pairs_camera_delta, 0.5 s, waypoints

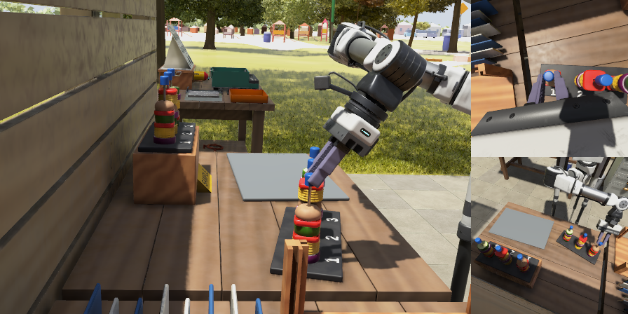R 133 33 827, -58 80 17, -8 -26 96, 19. Base. Camera 403, 3 -96 -26

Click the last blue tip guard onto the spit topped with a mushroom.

grip=+18 | base forward=+0 left=+0 turn_left=+0.0
